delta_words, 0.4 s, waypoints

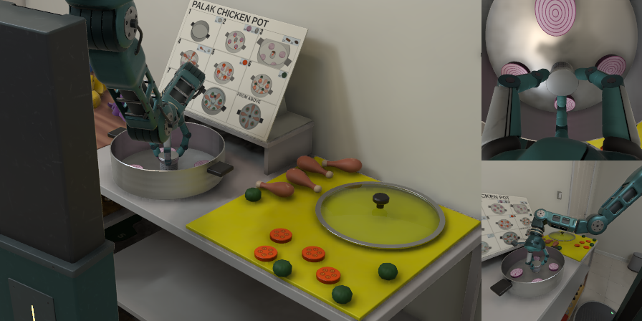R -188 923 1833, 0 100 0, 90 0 -44, 49, tips 0 -31 152, 28 16 152, -29 17 152. Base. Camera 978, 0 46 89, 100 -1 0

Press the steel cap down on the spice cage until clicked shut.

R down 3 open 1t500499500i501500500m499500500
